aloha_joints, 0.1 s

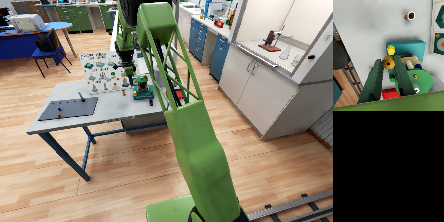R joints -15 40 89 0 51 -80, 895 224 141, 0 0 -100, 100 9 0, 25. Torso joints 633. Base. Camera 21 176 679, 71 -16 -69, -22 -97 0
[-0.263, 0.693, 1.553, -0.001, 0.896, -1.398, 0.24, 0.633, 0.000, 0.000, 0.000]

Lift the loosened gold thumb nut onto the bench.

[-0.279, 0.695, 1.587, -0.002, 0.860, -1.082, 0.18, 0.633, 0.000, 0.000, 0.000]
